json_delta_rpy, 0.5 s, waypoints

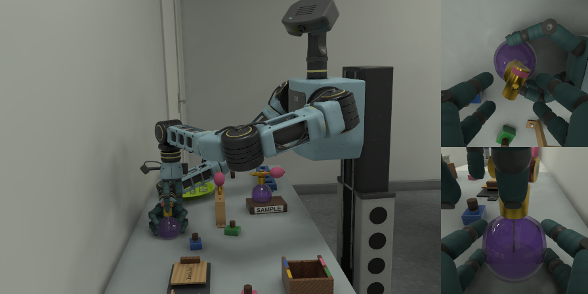R 532 56 31, -4 98 -21, 100 4 0, 54, tips 19 -35 131, 19 35 131, -19 38 131, -19 -40 131. L 513 61 105, 1 1 -100, 3 -100 -1, 44, tips 19 30 131, 19 -30 131, -19 -30 131, -19 30 131. Base. Camera 466 1293 531, -8 -98 -21, -100 9 -4

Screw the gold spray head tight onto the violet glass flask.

{"right": {"position": {"x": -0.2, "y": -0.1, "z": -1.1}, "rotation": {"roll": 0.1, "pitch": 0.1, "yaw": 0.0}, "grip": 0.35, "thumb": {"thumb_x": -0.2, "thumb_y": 19.4, "thumb_z": -3.8}, "index": {"index_x": 0.0, "index_y": -31.3, "index_z": -9.0}, "middle": {"middle_x": 0.0, "middle_y": -30.8, "middle_z": -7.0}, "ring": {"ring_x": 0.0, "ring_y": 31.5, "ring_z": -6.9}}, "left": {"position": {"x": 14.5, "y": -17.4, "z": 10.0}, "rotation": {"roll": -0.4, "pitch": 0.2, "yaw": 72.9}, "thumb": {"thumb_x": 0.0, "thumb_y": -0.2, "thumb_z": 0.0}, "index": {"index_x": 0.0, "index_y": -0.1, "index_z": 0.0}, "middle": {"middle_x": 0.0, "middle_y": 0.0, "middle_z": 0.1}, "ring": {"ring_x": 0.0, "ring_y": -1.0, "ring_z": -0.1}}, "base": {"forward": -0.1, "left": -0.1, "turn_left": 0.0}}
